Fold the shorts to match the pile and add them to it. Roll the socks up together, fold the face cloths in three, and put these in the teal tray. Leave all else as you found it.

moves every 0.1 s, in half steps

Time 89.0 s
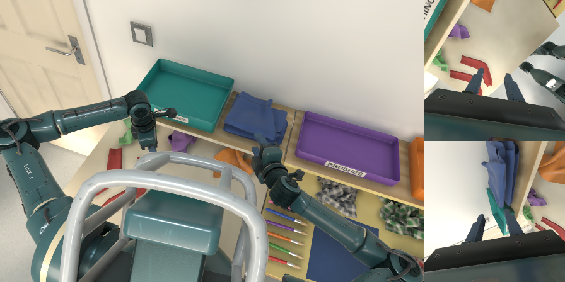C553 R545681387479530593501595469043e617676292 L467705392511599502515500401046e393650358

R485520474512478479500e488572457 L498526502499504504500
R482522471514476477503e494548458 L498528502501504504500
R480524469514474477500e501526461 L498530502501504504500
R480524469512474477504e506512464 L498530500499502504500
R480524469512476477500 L496530503499502504500
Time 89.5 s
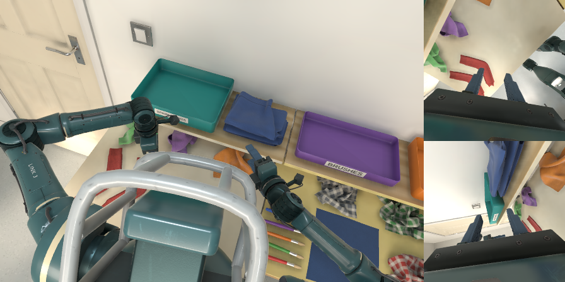C553 R541687379464525590526595484054e616687281 L466713393507600501512500401046e395652359

R480526469512474477504 L498530500499504504500
R480526467514474477500e509496474 L498528502499504506500
R480526467514474477504e505502475 L498528502
R480526467512474477500e506498479 L498530500499502504500
R482524471512476477500e505492485 L498528500501504504500
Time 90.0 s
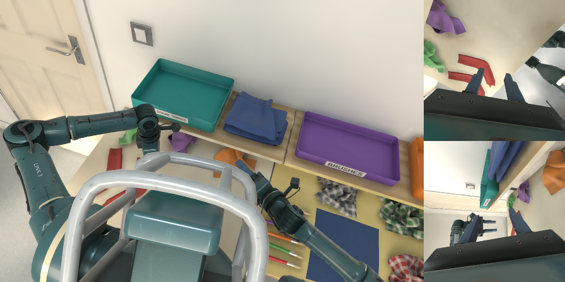C553 R535694370449524582547588504062e618686274 L466721393503600500509500400046e397654361

R483524473511478480500e508490486 L498526502501504504500
R485520474509480482504e506490491 L498522502499502504500
R488516480508484486500e505492495 L498518500499502504500
R492510487504490491500e504494497 L498512500
R497506494
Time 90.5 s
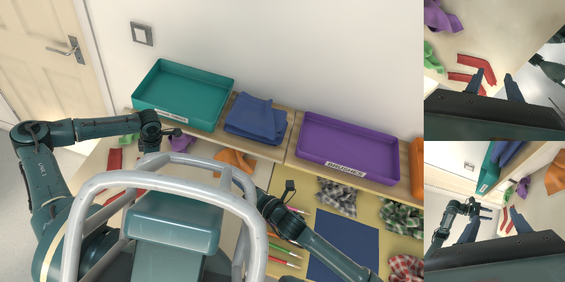C553 R532698364440526576557580519066e619685272 L465726393500600500507500400046e399656362

R500500498500498498500
hold
hold
R500504500 L500502500
R500510500e498514498 L500510500e500508500
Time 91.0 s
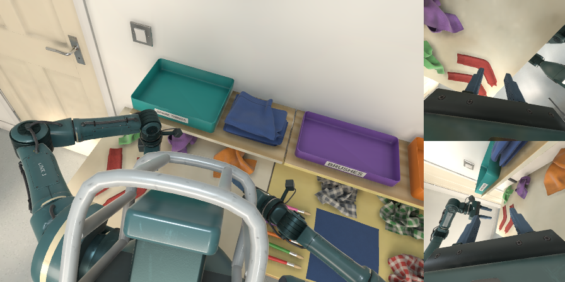C553 R532699364439526575558579519066e620684272 L465726393500600500507500400046e399656362

R500522500e500526500 L500522500e500522500
R500534500e500536500 L500534500e500534500
R500542500e500542500 L500542500e500542500
R500552500e498548498 L500552500e502548500
R500554500e498548498 L500552500e502548502
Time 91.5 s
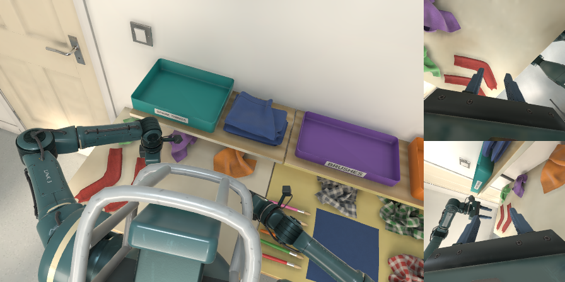C553 R532708364439526575558579519066e619694272 L465736393500600500507500400046e399665362

R500546500e498544500 L500546500e500544500
R498540500e500542500 L500542500e500542500
R500540500e500542500 L500542500e500540500
R500542500e500544500 L500542500e500542500
R500544500e500544500 L500542500e500544500
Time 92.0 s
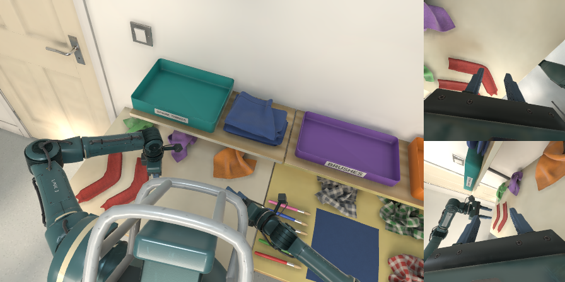C553 R532720364439526575558579519066e619706271 L465748393500600500507500400046e399677362

R500542500e500542500 L500544500e500544500
R500542500e500542500 L500542500e500542500
R500542500e500542500 L500542500e500542500
R500542500e500542500 L500542500e500542500
R500542500e500542500 L500542500e500542500
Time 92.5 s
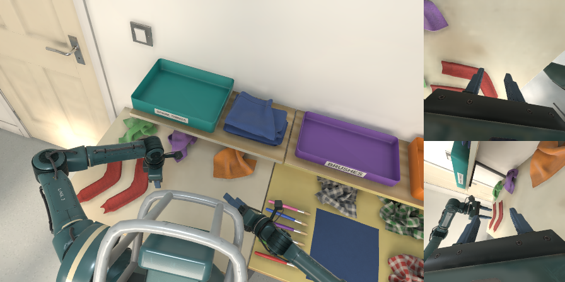C553 R531732364439526575558579519066e619717271 L465760393500600500507500400046e399688362

R500540500e500542500 L500540500e500542500
R500540500e500540500 L500540500e500540500
R500536500e500538502 L500536500e500538500
R500528500e503534504 L500528500e498536500
R500516500e503520504 L500516500e498524498
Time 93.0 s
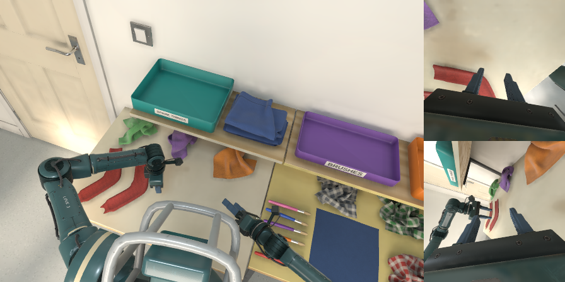C553 R531742364439526575558579519066e619727272 L465770393500600500507500400046e399699362

Re500506502
hold
hold
hold
hold
B500501500
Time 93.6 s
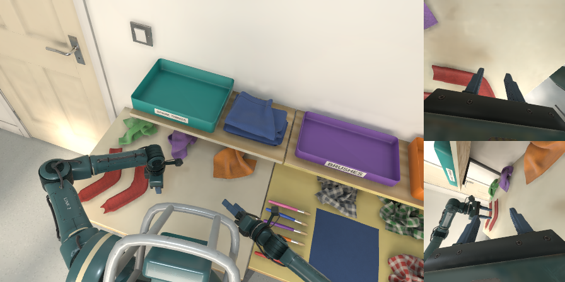C553 R531742364439526575558579519066e619728272 L465770393500600500507500400046e399700362

B500504500
B501508500
B502514500
B502519500
B502523500
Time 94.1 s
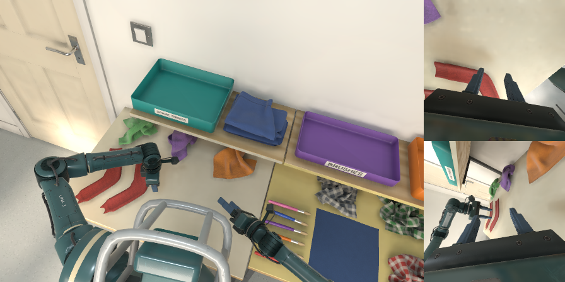C553 R527742366439526575558579519066e614728274 L460770396500600500507500400046e394700364

B503526501
B503529501
B504532500
B504535500
B504537500
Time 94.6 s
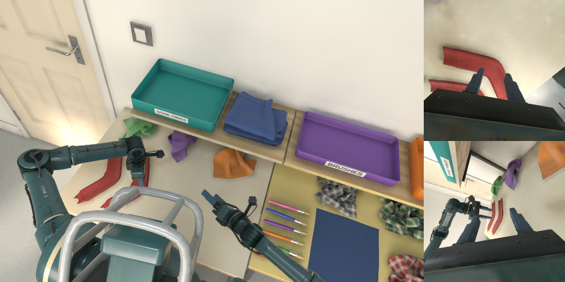C553 R512742373439526575558579519066e600728281 L446770402500600500507500400046e379700371

B504538501
B504538501
B504538501
B504537500
B504535500
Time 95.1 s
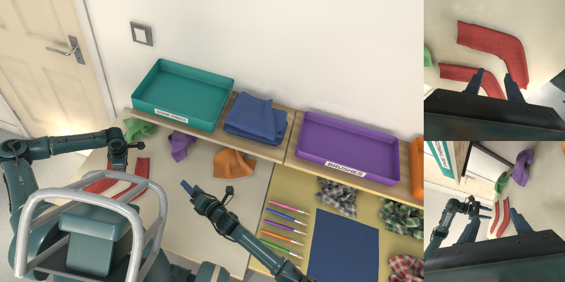C553 R493742382439526575558579519066e581728290 L427770411500600500507500400046e360700380

B503533500
B503530500
B503527500
B503524501
B502520501
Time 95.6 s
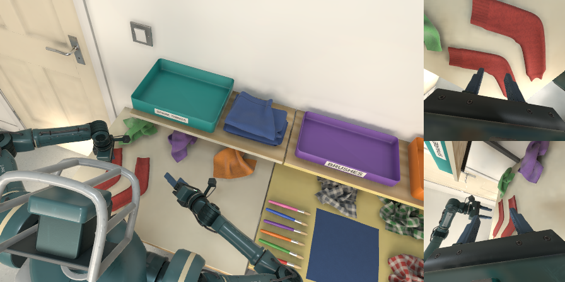C553 R479742389439526575558579519066e567728297 L412770418500600500507500400046e346700386

B502515500
B501510500
B501506500
hold
hold
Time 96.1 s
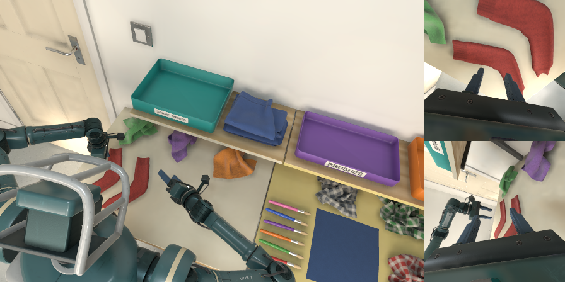C553 R474742391439526575558579519066e563728299 L408770420500600500507500400046e341700388

hold
L502506510
L502514522
L503526538
L504532548
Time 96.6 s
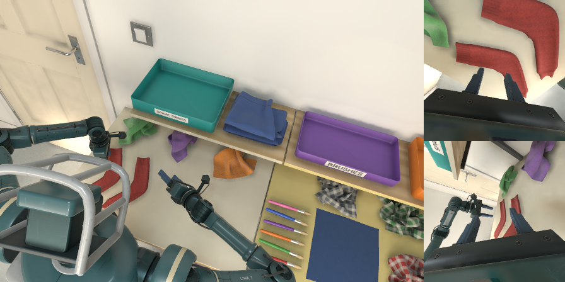C553 R474742391439526575558579519066e563728299 L408773424500600500507500400046e344701390

L504536554
L504536554
L503540550
L505542548
L502536536
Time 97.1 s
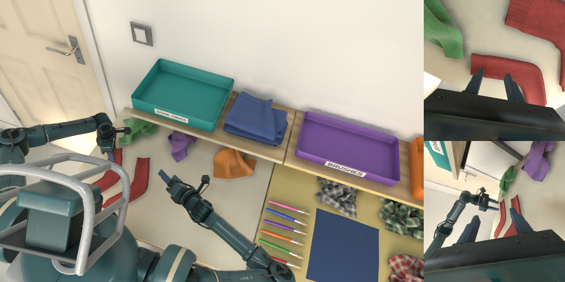C553 R474742391439526575558579519066e563728299 L409784438499600499507499400046e353706394

L500526524
L498518513
L499514504
L500514500
L500514498
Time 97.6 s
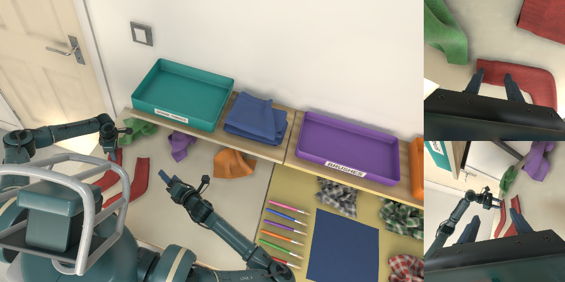C553 R474742391439526575558579519066e563728299 L409789441499600500507500400046e356709395

L500514500
L500512500
L500508500
hold
hold
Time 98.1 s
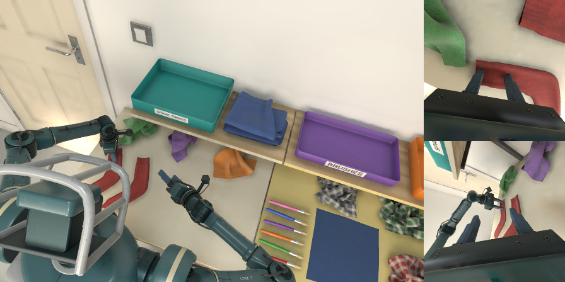C553 R474742391439526575558579520066e563728299 L409791441499600500507500400046e356710395

L500502500500500500495
L500502498
hold
hold
L500502498500500500494
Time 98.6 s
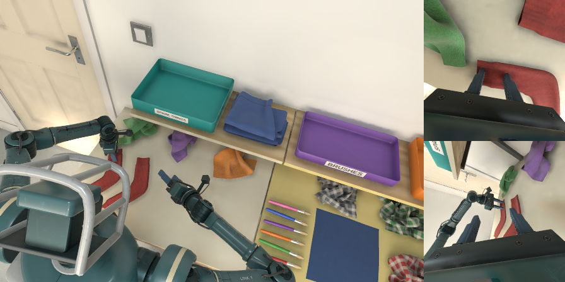C553 R474742391439526575558579520066e563728299 L409791441499600500507500400041e356710395

hold
L502502498e500496500
L502502498500502500495e500496500
Le500498500
L500502500500500500497
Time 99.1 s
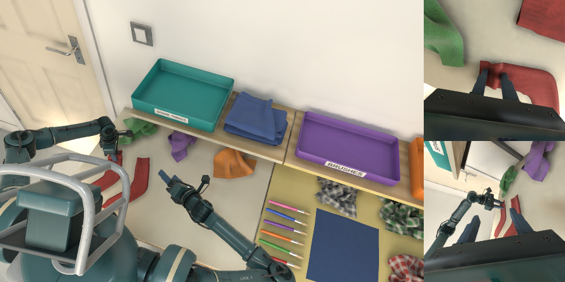C553 R474742391439526575558579520066e563728299 L409791440499600500506500400030e356710395

hold
L500500500
L500500500500500498497
hold
L500502498500500500497
